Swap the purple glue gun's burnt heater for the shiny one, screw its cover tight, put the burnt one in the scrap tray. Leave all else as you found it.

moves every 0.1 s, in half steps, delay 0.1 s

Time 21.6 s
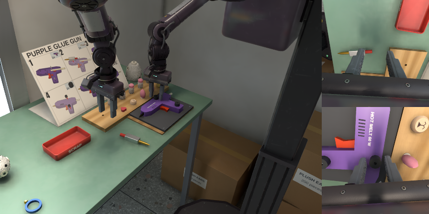C533 R504664523500600500412500548034e557550552 L461641456500600500418500558042e463525398

R503498500500616500500
R503498500500616500500
R503500500500616500500
R503500500500616500500
R503498500501618502500
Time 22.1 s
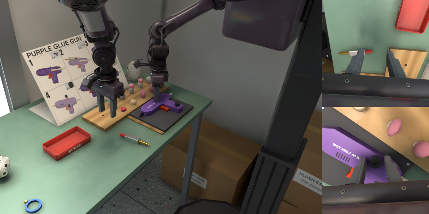C533 R504664523500600499505501600034e564559551 L461641456500600500418500558042e463525398

R503498500501618502500
R504500499500618500500
R502500499500616500500
R502500499500616500500
R503498500500618500500
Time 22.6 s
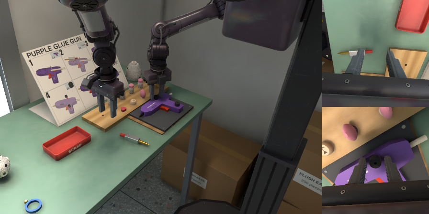C533 R503664523500600500592500538034e570567547 L461641456500600500418500558042e463525398

R503498500500616500500
R503500497500616500500
R503500497500616500500
R503498500500616500500
R503498500502618499500
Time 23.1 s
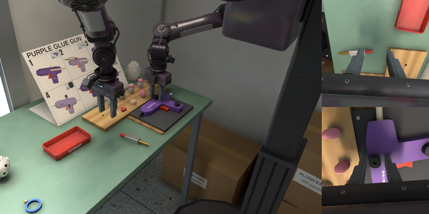C533 R504664523500600500575500433034e575575541 L461641456500600500418500558042e463525398

R503500500502618499500 L503498500
R502500499500616500500
R503498500501616502500
R502498499501616502500
R502498499500616500500
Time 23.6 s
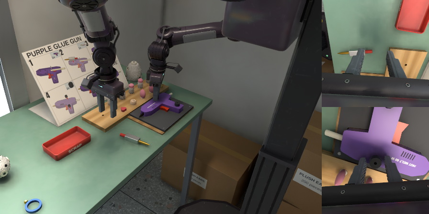C533 R504664523500600500472500404034e580583532 L461641457500600500418500558042e463525398

R503498500500616500500
R503500500501618502500
R503500500501616502500
R502498499500616500500
R502498499500616500500
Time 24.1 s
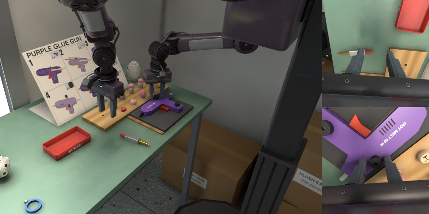C533 R504664523500600500401500484034e587589517 L461641456500600500418500558042e463525398

R503498500503614500500
R503498500503614500500
R500498500501616502500e505504481
R501500502501614502500
R501500502503612500500
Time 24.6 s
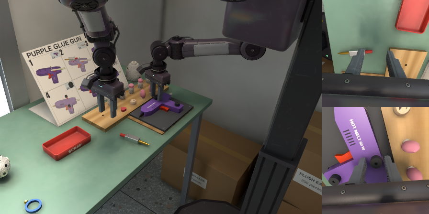C533 R504664523500600499443501582034e590592507 L461641456500600500418500558042e463525398

R502498499500610500500
R502498499501610502500e483498467
R503498500503590500500
R504498499502546499500
hold
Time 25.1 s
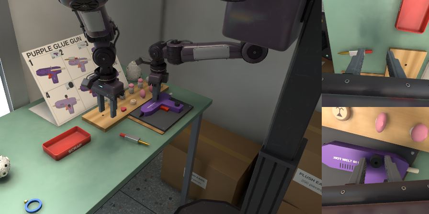C533 R504664523500600500533500595034e589592500 L461641456500600500418500558042e463525398

hold
hold
R503500500500498500478
hold
hold
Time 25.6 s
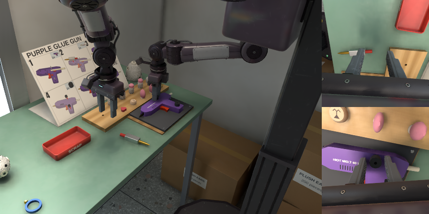C533 R504664523500600500533500594034e589592500 L461641457500600500418500558042e463525398

R503498500
hold
hold
R503498500501478502500e491498495
R503498500500432500500
R502498499500396500500
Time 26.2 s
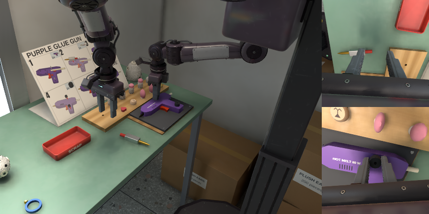C533 R504664523500600500527500596022e588591499 L461641457500600500418500558042e463525398

R503498500500384500500
R503498500498384501500
R503498500498384501500
R503498500500382500500
R503498500500382500500
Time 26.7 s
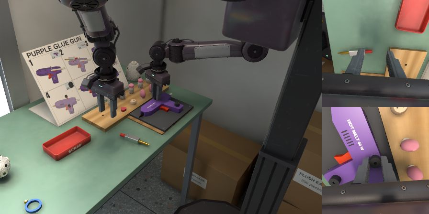C533 R504664523500600500429500570022e591592504 L461641457500600500418500558042e463525398

R503498500500384500500
R503498500500384500500
R503498500500384500500
R503498500500384500500
R502498499500384500500
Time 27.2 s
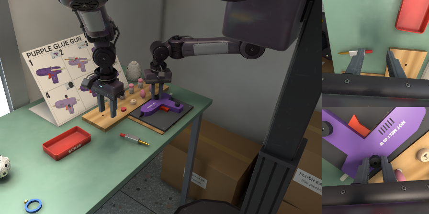C533 R504664523500600500406500466022e590591510 L461641456500600500418500558042e463525398

R503498500500384500500e472486544
R503498500499384498500
R503498500500384500500
R503498500500384500500
R503498500500384500500
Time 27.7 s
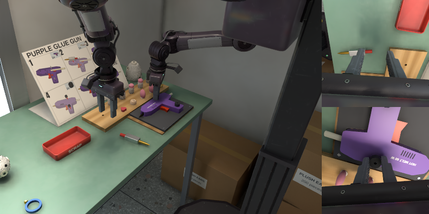C533 R504664523500600500491500400022e585588522 L461641457500600500418500558042e463525398

R503498500500384500500
R503498500500384500500
R503498500500384500500
R503498500500384500500
R501498502500384500500
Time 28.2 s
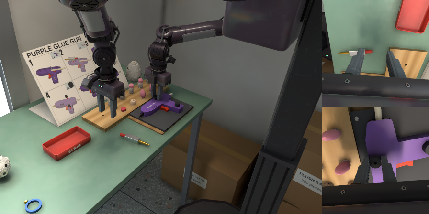C533 R504664523500600500586500448022e579580535 L461641457500600500418500558042e463525398

R501498502500384500500
R503498500500384500500
R503498500500384500500
R503498500500382500500
R503498500500382500500
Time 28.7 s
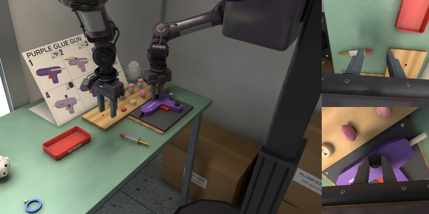C533 R504664523500600500584500554022e573572544 L461641457500600500418500558042e463525398

R503498500500384500500
R503498500500384500500
R502498499500384500500
R502498499500384500500
R503498500500382500500
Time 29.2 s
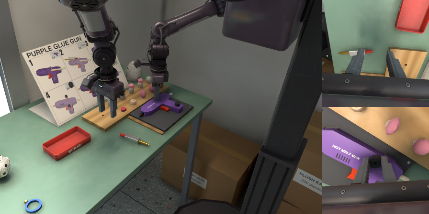C533 R504664523500600500498500600022e568564549 L461641457500600500418500558042e463525398

R503498500500382500500
R503498500500382500500
R502498499500384500500
R502498499500394500500
R502498499500416500500
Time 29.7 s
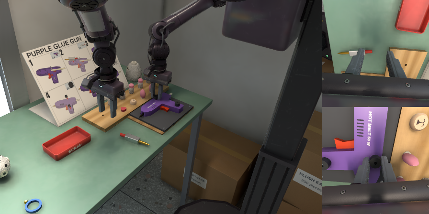C533 R504664523500600500405500532022e561555552 L461641456500600500418500558042e463525398

R502498499500434500500e469466497
R502498499500440500500e455450493
R502498499500454500500e457452489
R503498500500478500500
hold
